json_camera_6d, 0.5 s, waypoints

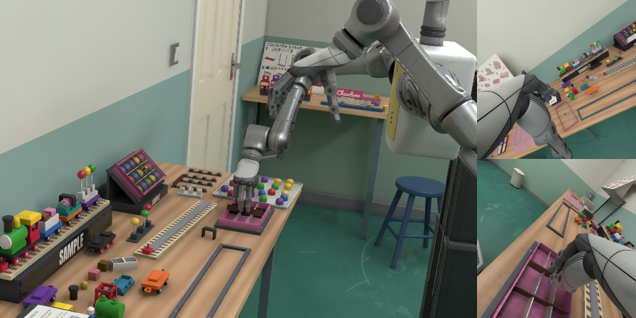R 21 150 2163, -12 97 20, -28 16 -95, 0, tips 17 43 134, 27 56 136, 7 57 135, -11 46 60. L 134 -89 1386, -8 95 29, 99 12 -11, 104, tips 9 10 133, 25 -112 135, 6 -113 135, -11 -113 131. Base. Camera 802, 8 -96 -28
{"right": {"position": [0.021, 0.150, 2.163], "rotation": [0.952, 0.174, -0.251, -0.279, 0.164, -0.946], "gripper": 0.000, "thumb": [0.017, 0.043, 0.134], "index": [0.027, 0.056, 0.136], "middle": [0.007, 0.057, 0.135], "ring": [-0.011, 0.046, 0.060]}, "left": {"position": [0.134, -0.089, 1.386], "rotation": [0.135, -0.273, 0.953, 0.987, 0.117, -0.106], "gripper": 0.104, "thumb": [0.009, 0.010, 0.133], "index": [0.025, -0.112, 0.135], "middle": [0.006, -0.113, 0.135], "ring": [-0.011, -0.113, 0.131]}, "base": [0.000, 0.000, 0.000]}

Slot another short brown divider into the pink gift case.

{"right": {"position": [0.018, 0.161, 2.167], "rotation": [0.954, 0.153, -0.257, -0.281, 0.164, -0.946], "gripper": 0.001, "thumb": [0.014, 0.059, 0.128], "index": [0.023, 0.047, 0.132], "middle": [0.006, 0.051, 0.132], "ring": [-0.011, 0.046, 0.060]}, "left": {"position": [0.134, -0.089, 1.386], "rotation": [0.135, -0.272, 0.953, 0.987, 0.118, -0.106], "gripper": 0.104, "thumb": [0.009, 0.010, 0.133], "index": [0.025, -0.112, 0.135], "middle": [0.006, -0.113, 0.135], "ring": [-0.011, -0.113, 0.131]}, "base": [0.000, 0.000, 0.000]}
